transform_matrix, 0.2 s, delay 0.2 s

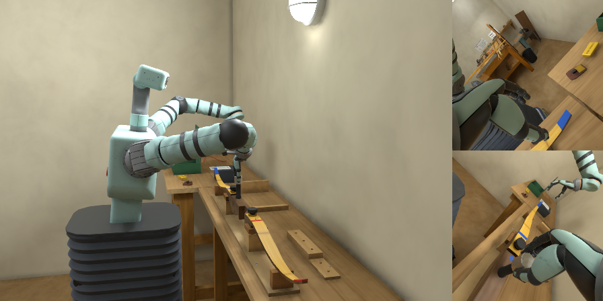R 410 -24 192, 0 0 -100, 7 100 0, 22, tips 13 22 104, 18 56 105, 3 57 105. L 410 475 218, 1 0 -100, 100 -1 1, 58, tips 13 -4 105, 17 -74 105, 3 -75 106. Base. Camera 88 -1505 583, 18 97 -18, 98 -19 -1
right matrix: -0.997 0.073 -0.005 0.410 0.073 0.997 -0.002 -0.024 0.005 -0.002 -1.000 0.192; gripper: 0.022; thumb: 0.013 0.022 0.104; index: 0.018 0.056 0.105; middle: 0.003 0.057 0.105
left matrix: 0.013 1.000 0.009 0.410 1.000 -0.013 0.004 0.475 0.004 0.009 -1.000 0.218; gripper: 0.058; thumb: 0.013 -0.004 0.105; index: 0.017 -0.074 0.105; middle: 0.003 -0.075 0.106
base: 0.000 0.000 0.000

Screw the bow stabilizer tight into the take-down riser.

right matrix: -0.993 -0.120 -0.005 0.409 -0.119 0.993 -0.003 -0.024 0.006 -0.002 -1.000 0.191; gripper: 0.027; thumb: 0.013 0.019 0.105; index: 0.018 0.059 0.105; middle: 0.003 0.059 0.105
left matrix: 0.013 1.000 0.010 0.409 1.000 -0.013 0.004 0.475 0.004 0.010 -1.000 0.218
